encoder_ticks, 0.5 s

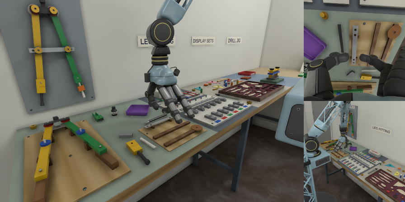R joints 22 37 43 128 -48 33 -117, 542 132 63, 0 1 -100, -100 9 0, 28, tips 0 -27 158, 30 124 157, 0 24 160, -30 124 157. Torso joints 488. Camera 140 532 297, 71 -63 -33, -67 -74 -4
2295,2466,2543,3505,1502,2421,722,28,0,-27,158,30,124,157,0,24,160,-30,124,157,488

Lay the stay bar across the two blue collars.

2283,2472,2531,3504,1493,2418,731,21,0,-24,157,30,124,158,0,21,160,-30,124,157,488
